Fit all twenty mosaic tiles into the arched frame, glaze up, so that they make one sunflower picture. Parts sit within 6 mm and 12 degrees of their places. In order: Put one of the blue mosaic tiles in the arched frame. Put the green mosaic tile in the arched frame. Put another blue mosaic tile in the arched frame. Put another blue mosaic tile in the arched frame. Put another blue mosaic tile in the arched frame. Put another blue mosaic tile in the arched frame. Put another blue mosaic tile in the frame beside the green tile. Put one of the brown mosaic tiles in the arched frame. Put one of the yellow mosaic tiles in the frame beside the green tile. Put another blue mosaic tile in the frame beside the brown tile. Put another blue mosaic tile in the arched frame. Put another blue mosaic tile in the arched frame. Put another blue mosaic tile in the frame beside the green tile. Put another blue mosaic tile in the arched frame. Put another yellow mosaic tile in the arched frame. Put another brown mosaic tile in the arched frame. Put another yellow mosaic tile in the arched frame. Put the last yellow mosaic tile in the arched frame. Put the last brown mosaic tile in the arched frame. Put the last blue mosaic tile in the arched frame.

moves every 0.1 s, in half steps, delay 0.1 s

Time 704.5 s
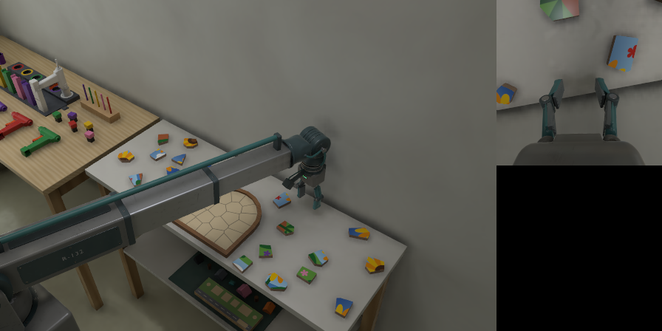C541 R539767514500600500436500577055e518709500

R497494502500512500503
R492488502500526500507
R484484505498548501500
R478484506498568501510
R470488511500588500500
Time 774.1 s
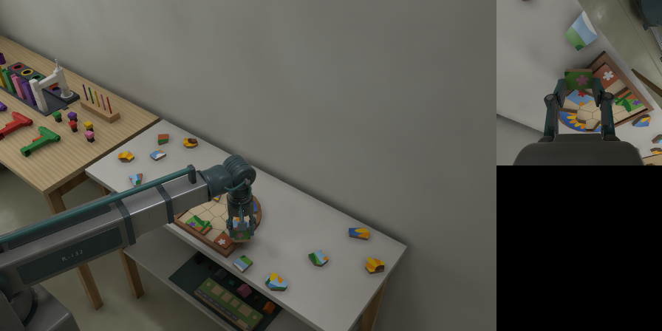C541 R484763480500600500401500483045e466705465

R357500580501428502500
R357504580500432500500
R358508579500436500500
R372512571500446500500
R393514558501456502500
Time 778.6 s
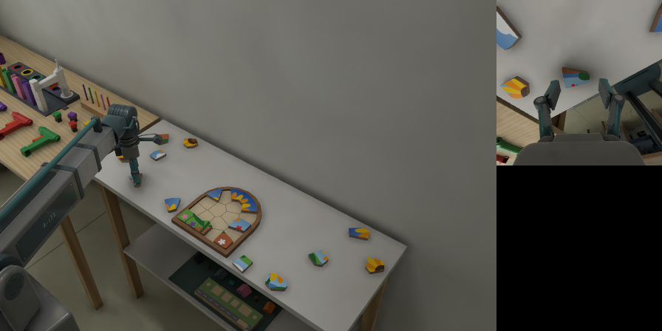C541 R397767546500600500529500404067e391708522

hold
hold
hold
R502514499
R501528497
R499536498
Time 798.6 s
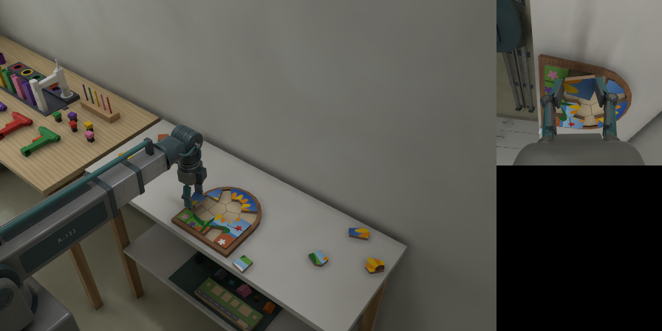C541 R452763512499600500548500587054e434706493

R635500472499622498500
R635502472500622500500
R630504475500620500500
R615510477500610500500
R596514481499592498500
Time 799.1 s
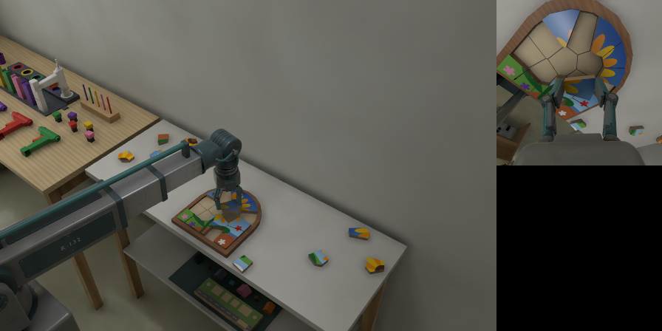C541 R479764507499600500598501521054e459706490

R569520486499568498500
R546520491499546498500
R525514494499526498500
hold
hold
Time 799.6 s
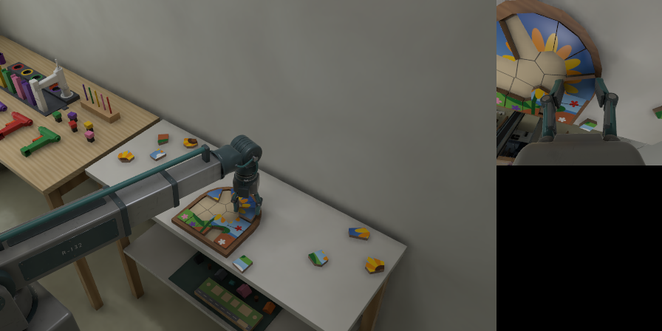C541 R491767504500600500598500480054e472709489

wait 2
R498504501501500502500
R498506501
R500512500
R500514500
R500518500
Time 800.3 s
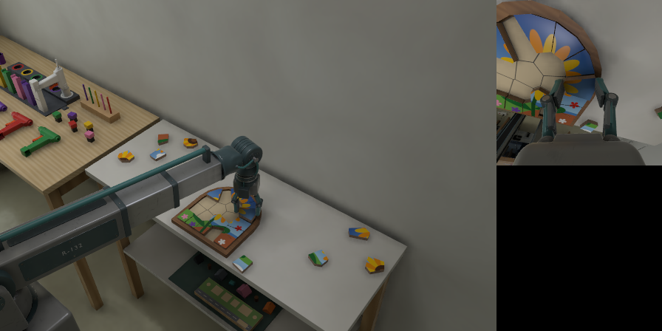C541 R491768504500600500598500479054e472710488

R500518500
R500514500
R500508500500500500510
R500502500500500500505
hold
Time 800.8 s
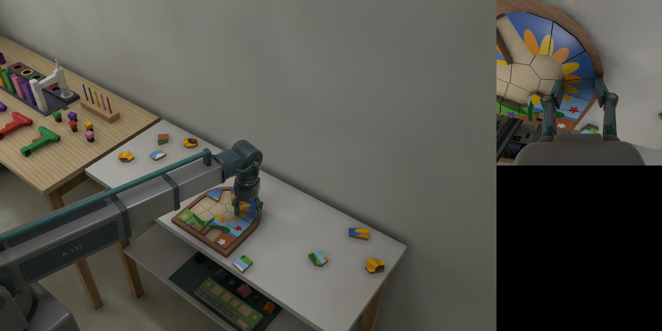C541 R491771504500600500598500479054e472712488

hold
hold
hold
R500488500
R501476497
R498466485500504500500
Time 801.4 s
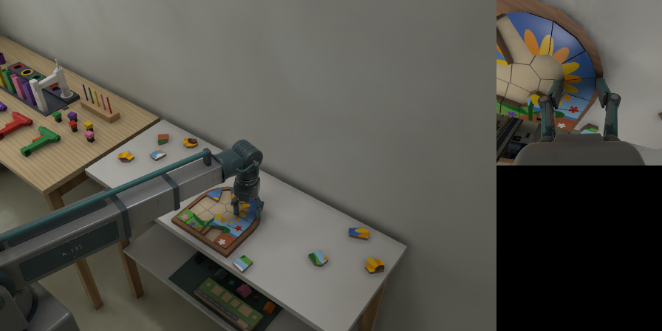C541 R491770504500600500598500479059e472712488

R496464467500510500497
R493468441500518500500
R490472415500526500500
R488482388500536500500
R485490367499544498500
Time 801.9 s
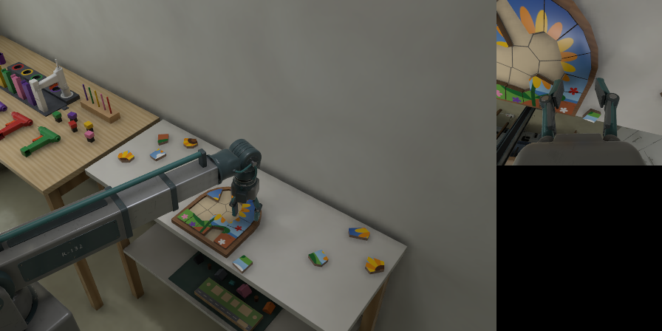C541 R490764494500600500595501469056e471706481

R483498356499548498500
R484500353500548500500
R484506369500542500500
R486512389498534501500
R490520422498524501500
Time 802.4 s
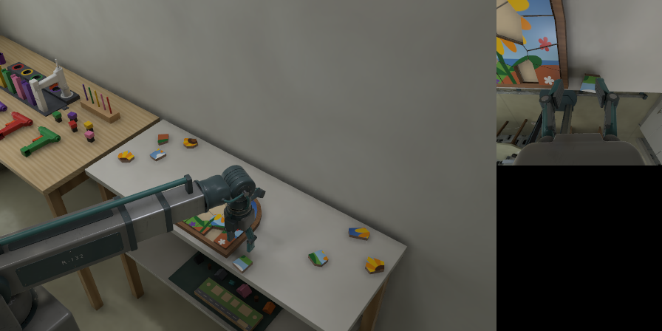C541 R486764466500600501581501441056e465705456

R494524448498516501500
R498520471500510500500
hold
hold
hold
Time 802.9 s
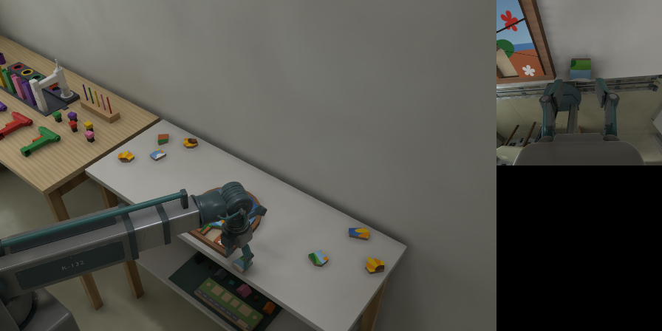C541 R485767457500600501575501433056e463709446

hold
R500514500
R500528500
R500536500
R500532500
R500522500
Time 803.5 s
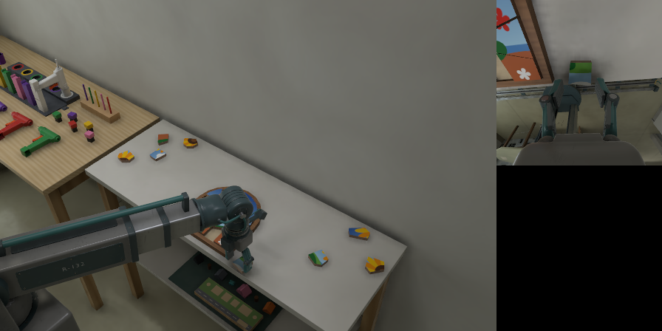C541 R485771457500600500575501433056e463711446

hold
hold
hold
R500500500499500498482
hold
hold
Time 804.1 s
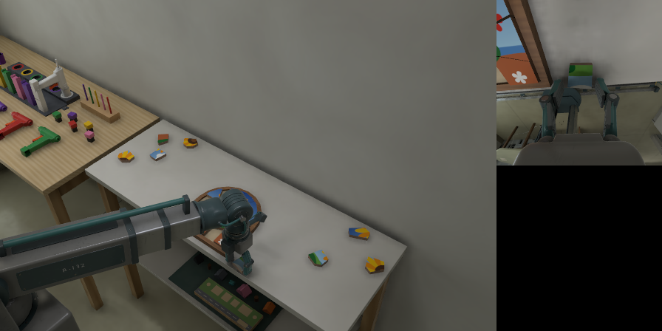C541 R485773457500600500575500433056e463714446

hold
hold
hold
R500496500
R500486500
R500474500
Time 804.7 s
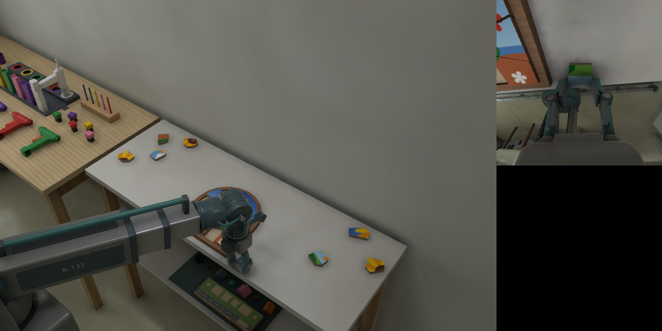C541 R485773457500600500575500433042e463714446

R500460500
R500462500
R500472500
hold
hold
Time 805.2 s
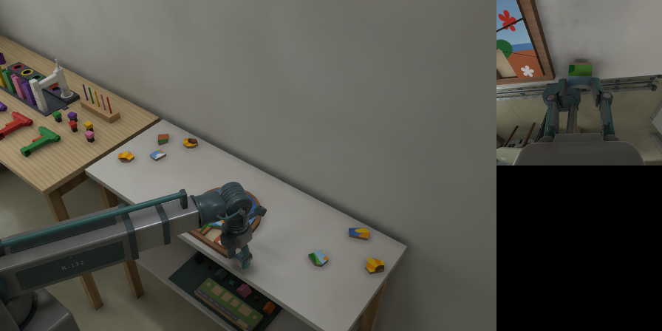C541 R485767457501600500575500433042e463708446

hold
hold
R497496507500488500500
R492492514500472500500
R484486528500446500500
R477486540500424500500
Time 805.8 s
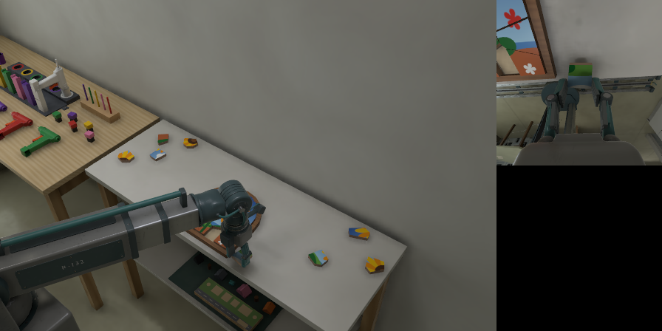C541 R485766458500600500578500437042e462708447

R469486554500402500500
R462488565501388502500
R457490575501380502500
R453494580501376502500
R452496583500374500500
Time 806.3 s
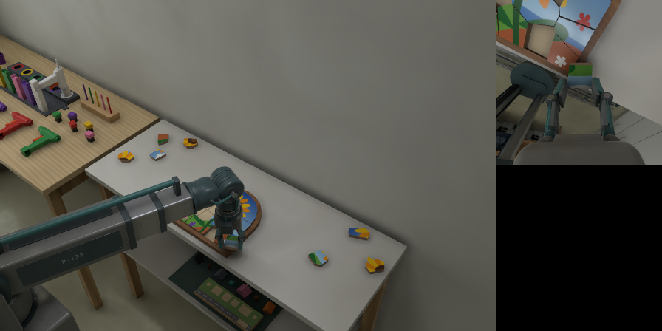C541 R479763469500600500600500498042e457705456

R452498583500372500500
R450500584500372500500
R450500584500372500500
R450500584501374502500
R453500585501374502500
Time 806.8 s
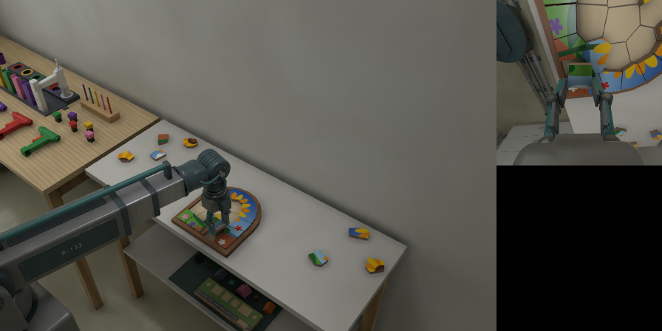C541 R469763486500600500564500577042e450705471

R453500585501374502500
R452502583500372500500
R454506579500372500500
R457510573500374500500
R464512564501386502500
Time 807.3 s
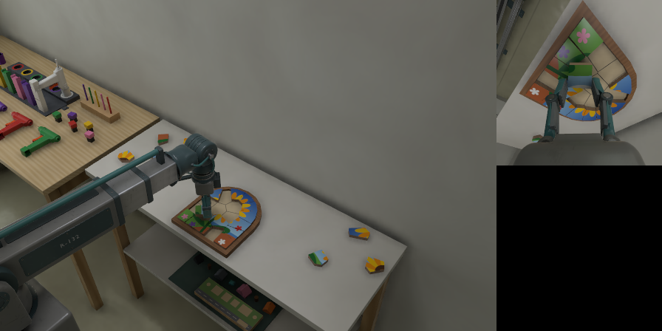C541 R460763503500600500480501598042e442705485

R470514551501404502500
R478514537501430502500
R487516524502452499500
R492512514502472499500
hold
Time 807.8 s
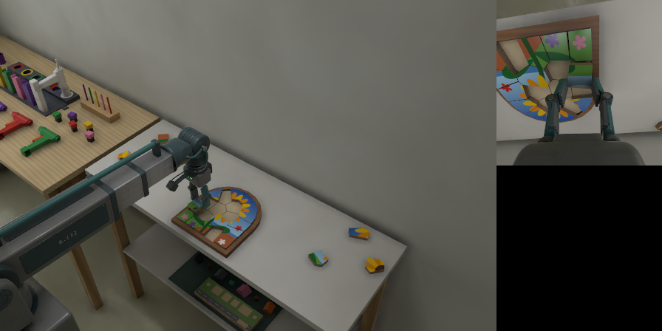C541 R454766513500600500426500567042e438708494

R498502501500496500500
hold
hold
R502502499
R502504499
R502510499
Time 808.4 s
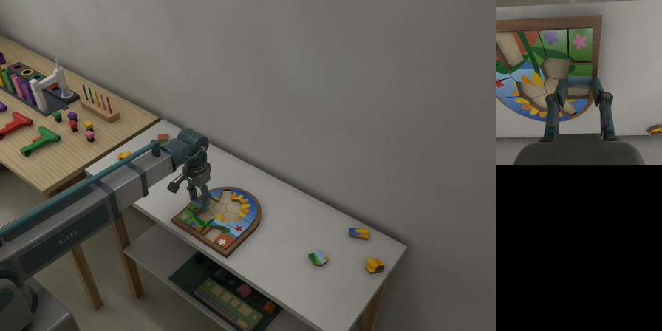C541 R454767514500600500422500563042e438709495

R500516500498500501500
R500518500
R500518500
R500512500
R500506500500500500510
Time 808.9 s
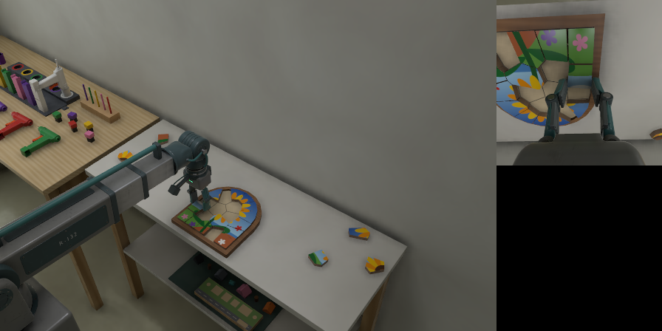C541 R454770514500600499422500563042e438711495

R500502500500500500505
hold
hold
hold
hold
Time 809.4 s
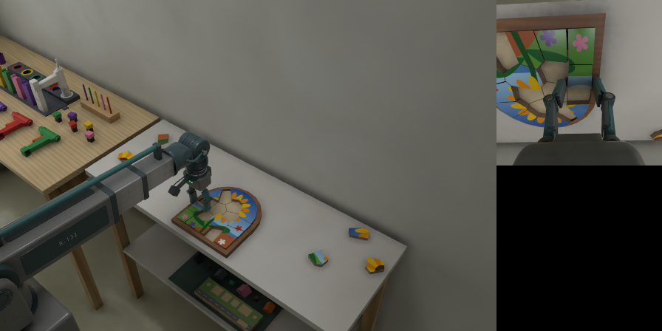C541 R454771514500600499422500563047e438712495

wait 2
R500488500
R498478501500500500504
R489470513500492500500
R478470530500482500508
R461472556500466500500
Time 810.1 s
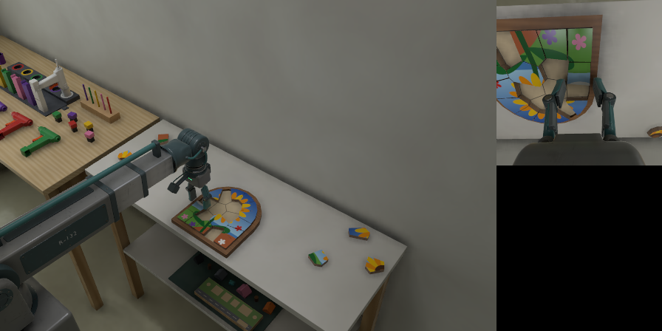C541 R453767515500600499421500561052e438709495

R445476580500450500503
R428482605500434500500
R416488624500420500500
R408494633501410502500
R405498637501406502500
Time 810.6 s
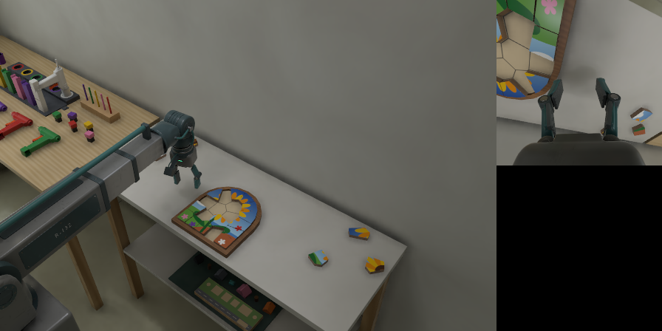C541 R441763534500600499403501525058e429706510

R405500637501406502500
R404500638501406502500
R404502638503408501500
R407504636503412501500
R416510621503422501500
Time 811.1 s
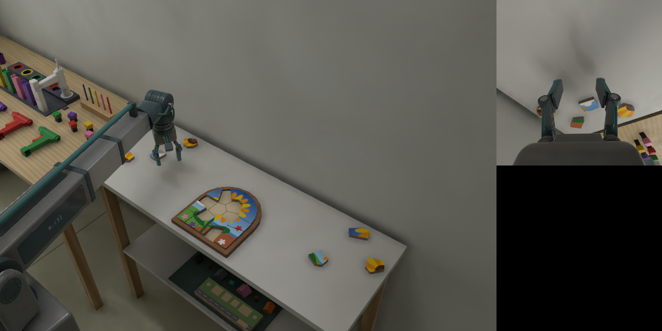C541 R422763562500600499408500460058e414705536

R429516604500436500500
R449520573500454500500
R465522550500470500500
R481516526501482502500
hold
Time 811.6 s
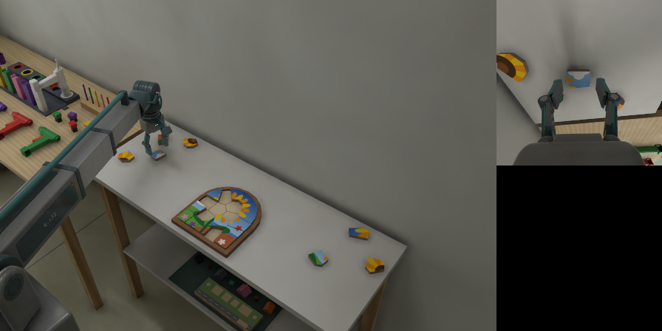C541 R410767580500600500430500428058e403708555

hold
hold
hold
R500514500
R500528500
R500536500
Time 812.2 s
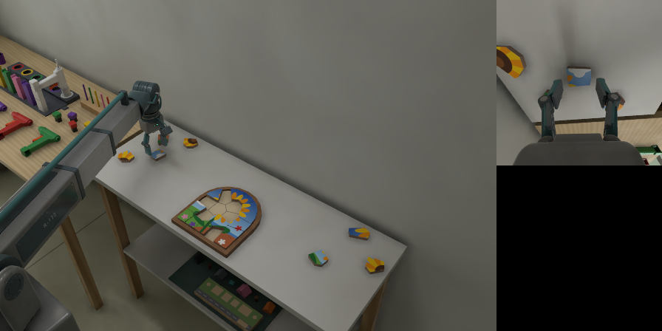C541 R410768581500600500432500427058e403709557

R500532500
R499522498
hold
R500504500
hold
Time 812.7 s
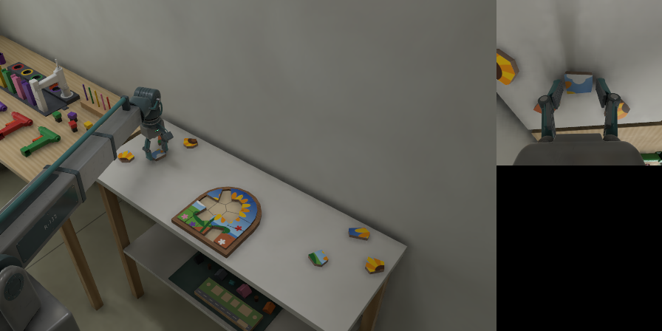C541 R410773580500600500432500427058e403714557

R500500500500500500484
hold
hold
hold
hold
